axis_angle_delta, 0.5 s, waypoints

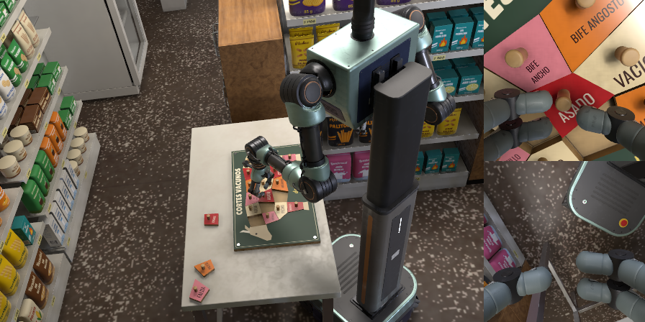R 217 -237 898, -4 4 -100, -51 86 6, 18, tips 0 -18 129, 12 17 131, -12 17 130. L 285 268 868, -1 1 -100, 16 -99 -2, 17, tips 0 18 129, 12 -17 130, -12 -16 130. Base. Camera -803 1048 2375, 60 -39 -70, -64 -76 -12

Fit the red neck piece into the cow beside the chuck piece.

right position: 0.0 0.1 0.0; gripper: 1.8; thumb: 0.0 0.0 0.0; index: 0.0 0.0 -0.1; middle: 0.0 0.1 0.0
left position: 6.0 18.5 1.0; rotation: -0.63 -0.46 0.63 1.6; gripper: 1.7; thumb: 0.0 0.0 0.0; index: 0.0 0.0 0.0; middle: 0.0 0.0 0.0
